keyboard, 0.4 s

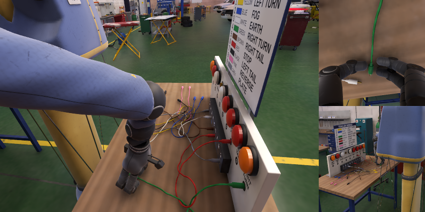R -115 533 377, -19 98 11, -47 0 -88, 21, tips 0 -22 159, 15 20 159, -15 21 160. Base. Camera 538, -3 53 85, 100 6 0

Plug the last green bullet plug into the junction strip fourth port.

> d1 f1 x8 thumb 0 5 0 index 0 -4 1 middle 0 -4 0
